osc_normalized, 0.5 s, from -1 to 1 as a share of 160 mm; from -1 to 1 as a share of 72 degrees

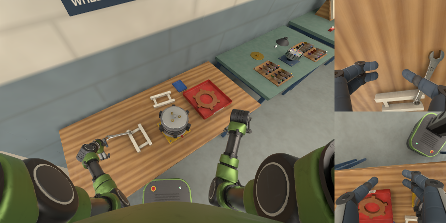R 437 -418 1026, 1 0 -100, -51 86 0, 52, tips 0 -35 145, 12 34 146, -12 34 147. L 370 408 858, 1 -15 -99, 98 21 -2, 45, tips 0 32 129, 12 -31 130, -12 -30 131. Base. Camera 93 0 1818, 52 -2 -85, -3 -100 0

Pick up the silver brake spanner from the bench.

[0.033, -0.008, -0.013, 0.000, 0.006, 0.000, 0.17, 0.000, 0.000, 0.000, 0.000, 0.000, 0.000, 0.000, 0.000, 0.000, 0.024, -0.006, -0.008, 0.000, 0.002, 0.000, 0.28, 0.000, 0.000, 0.000, 0.000, 0.000, 0.000, 0.000, 0.000, 0.000, 0.588, -0.164, 0.005]
